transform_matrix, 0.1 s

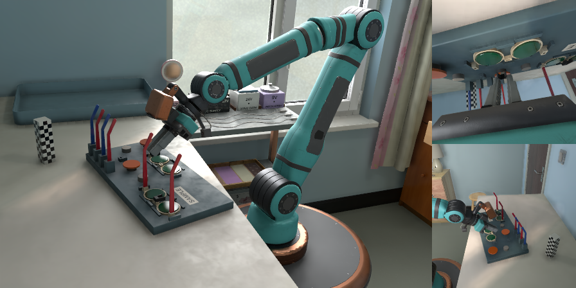R 474 148 66, 70 30 -64, -39 92 0, 13. Camera 545 1182 539, -21 -89 -40, -98 21 4
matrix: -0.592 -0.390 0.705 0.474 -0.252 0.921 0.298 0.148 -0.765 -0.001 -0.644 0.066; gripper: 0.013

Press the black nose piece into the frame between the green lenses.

matrix: -0.592 -0.384 0.709 0.453 -0.242 0.923 0.298 0.156 -0.769 0.005 -0.640 0.056; gripper: 0.000
